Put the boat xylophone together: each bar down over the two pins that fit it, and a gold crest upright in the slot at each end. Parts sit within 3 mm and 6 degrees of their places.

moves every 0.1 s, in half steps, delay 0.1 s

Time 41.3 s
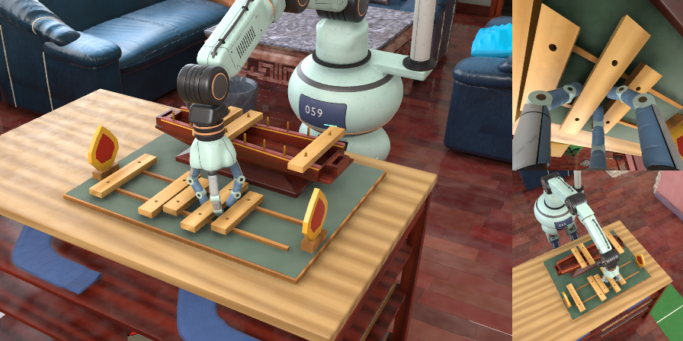C529 R484668518510599494585488449037t500465647i518512647m481513647e517578595

Rt500502500i496496500
Ri496495500
Rt500502500i495495500
Rt500502499i494494499
Rt500504499i497496498m502498499
Rt500508498i494494496m506495498
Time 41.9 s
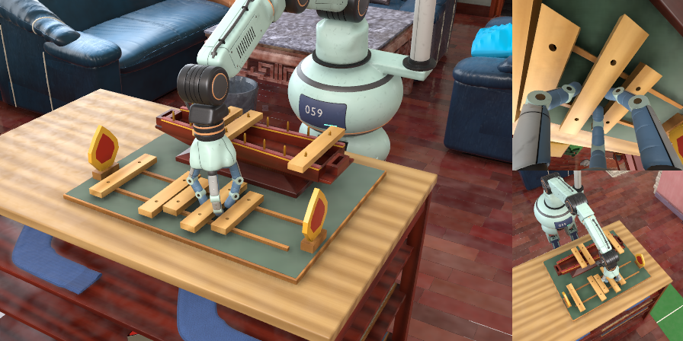C529 R484668518510599494585488449035t500464648i514511648m481512647e517578595

Rt500512497i490492494m510493496
R498498499t500513496i489491493m510493495
R498486499i490491493
R500470500i493491495m504495497
R502444501i496490496m502495498
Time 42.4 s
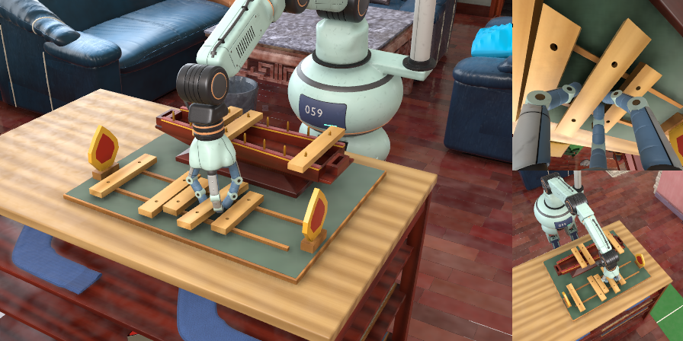C529 R484667518510599494585488449026t500465647i508510645m488510644e517577595

R502422501
R502408501501500503500i498490497
R506404506
R525412517503500502500
R545434530503500502500i498489497m501494499
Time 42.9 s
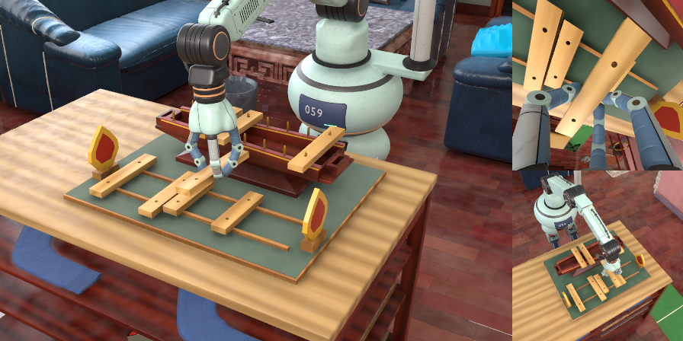C529 R485644519509599494585489449026t500465647i508510645m488510644e520563599

R565462544502500504500
R577482555
R584494559502500504500
R584498559i499489497m500494499
R585500560503500502500
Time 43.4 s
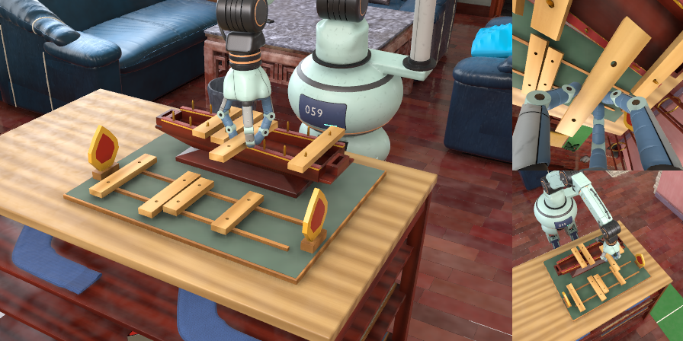C529 R502637531506600496585493449026t500464647i508509645m488509644e530543608

R584500559
R574500551
R560502544502502501500
R540510527
R520516514i500489497m499494499
